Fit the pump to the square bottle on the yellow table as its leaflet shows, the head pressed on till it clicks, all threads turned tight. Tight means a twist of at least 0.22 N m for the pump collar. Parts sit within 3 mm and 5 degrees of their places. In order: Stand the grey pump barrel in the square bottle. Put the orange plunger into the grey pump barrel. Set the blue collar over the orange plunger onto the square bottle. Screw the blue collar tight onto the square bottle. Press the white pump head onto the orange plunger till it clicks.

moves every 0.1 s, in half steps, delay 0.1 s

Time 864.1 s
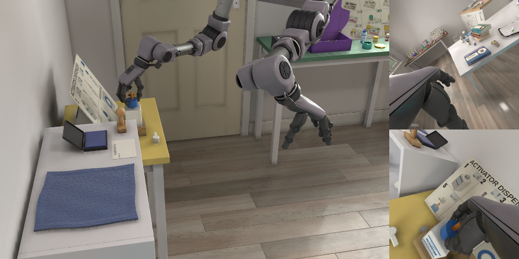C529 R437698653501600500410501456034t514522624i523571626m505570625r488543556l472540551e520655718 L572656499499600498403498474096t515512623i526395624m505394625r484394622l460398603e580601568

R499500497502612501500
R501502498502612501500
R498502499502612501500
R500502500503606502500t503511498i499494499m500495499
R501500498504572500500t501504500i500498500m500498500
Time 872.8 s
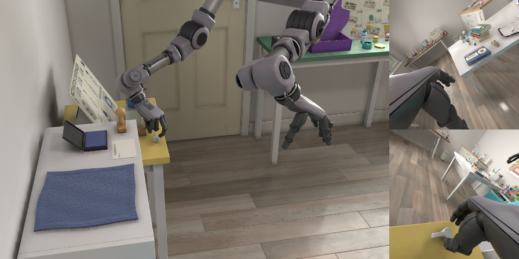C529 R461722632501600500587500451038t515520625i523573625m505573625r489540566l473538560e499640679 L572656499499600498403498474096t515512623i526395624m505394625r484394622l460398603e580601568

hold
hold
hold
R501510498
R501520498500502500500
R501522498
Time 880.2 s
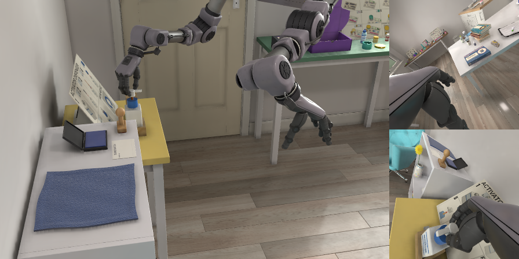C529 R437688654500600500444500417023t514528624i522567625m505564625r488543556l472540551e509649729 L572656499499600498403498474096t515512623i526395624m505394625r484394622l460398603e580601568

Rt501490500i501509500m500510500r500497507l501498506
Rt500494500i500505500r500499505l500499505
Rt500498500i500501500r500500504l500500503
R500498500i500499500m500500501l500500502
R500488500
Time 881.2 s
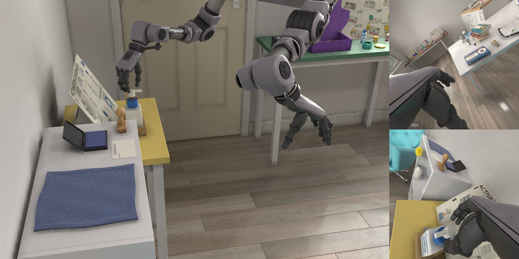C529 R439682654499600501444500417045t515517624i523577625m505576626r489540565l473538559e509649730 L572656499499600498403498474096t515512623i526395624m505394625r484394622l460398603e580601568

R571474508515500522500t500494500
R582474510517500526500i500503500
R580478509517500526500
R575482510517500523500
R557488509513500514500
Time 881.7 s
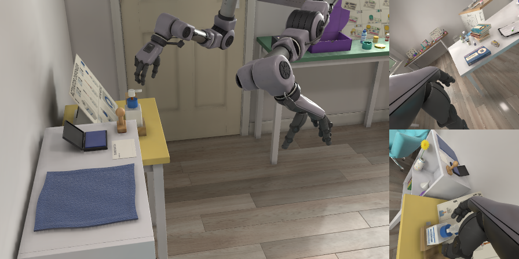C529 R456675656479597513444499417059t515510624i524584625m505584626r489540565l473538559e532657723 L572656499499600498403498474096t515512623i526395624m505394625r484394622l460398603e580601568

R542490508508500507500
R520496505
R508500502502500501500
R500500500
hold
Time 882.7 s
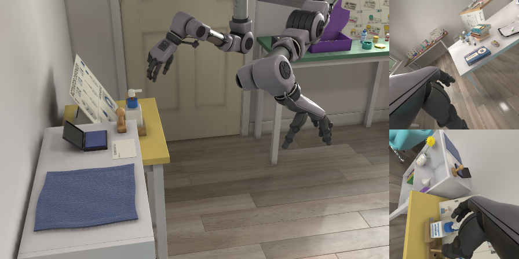C529 R465673658472594519444500417059t515510624i524584625m505584626r489540565l473538559e548658715 L572656499499600498403498474096t515512623i526395624m505394625r484394622l460398603e580601568

hold
hold
hold
hold
hold
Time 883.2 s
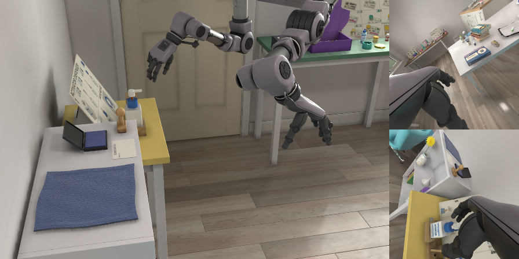C529 R465673658472594519444500417059t515510624i524584625m505584626r489540565l473538559e548658715 L572656499499600498403498474096t515512623i526395624m505394625r484394622l460398603e580601568

done
